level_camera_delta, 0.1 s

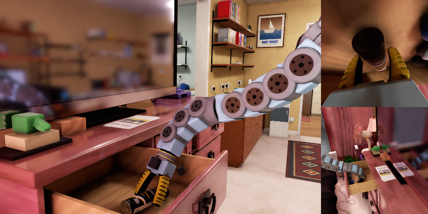R -43 421 790, -41 82 -39, 69 0 -73, 69. Base. Camera 1262, 0 15 99, 100 0 0

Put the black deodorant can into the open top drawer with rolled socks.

R501478501500500500499 B500500500
